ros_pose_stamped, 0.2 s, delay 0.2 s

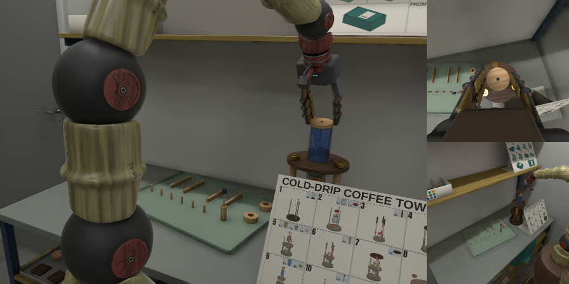R 576 -353 1214, 46 -22 -86, -42 -91 0, 58. Base. Camera -361 -225 1397, 94 17 -28, 19 -98 2
pose: {position: {x: 0.5755, y: -0.3530, z: 1.2139}, orientation: {x: 0.942, y: -0.207, z: 0.259, w: 0.059}}
gripper: {position: 0.0578}
base: {forward: 0.0000, left: 0.0000, turn_left: 0.000}

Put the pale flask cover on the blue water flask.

pose: {position: {x: 0.5799, y: -0.3549, z: 1.2089}, orientation: {x: 0.958, y: -0.209, z: 0.189, w: 0.043}}
gripper: {position: 0.0482}
base: {forward: 0.0001, left: -0.0001, turn_left: 0.000}
